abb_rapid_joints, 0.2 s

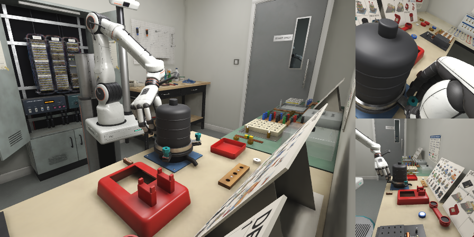R joints -23 -10 138 -66 59 111, 489 37 91, 22 10 -97, 39 -92 -1, 17, tips 22 48 176, 34 86 178, 9 86 177, -14 57 86, -30 57 77. Torso joints 465. Base. Camera 1123 -361 361, -74 61 -29, 63 77 1
MoveAbsJ [-22.6,-9.9,137.6,-66.0,59.3,111.3], vmax, fine, tool0;
g_MoveTo 16.6;
Set_thumb [22.3,47.7,176.0];
Set_index [34.0,85.6,177.9];
Set_middle [8.8,85.6,176.6];
Set_ring [-14.0,57.3,85.5];
Set_little [-30.0,57.4,77.0];
Set_torso [464.7];
Set_base [0.0,0.0,0.0];

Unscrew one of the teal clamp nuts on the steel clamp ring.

MoveAbsJ [-19.2,-14.3,141.7,-65.2,48.8,104.9], vmax, fine, tool0;
g_MoveTo 2.5;
Set_thumb [22.2,49.7,175.0];
Set_index [33.5,84.6,177.4];
Set_middle [8.8,85.6,176.1];
Set_ring [-14.0,56.7,86.1];
Set_little [-30.0,56.8,77.6];
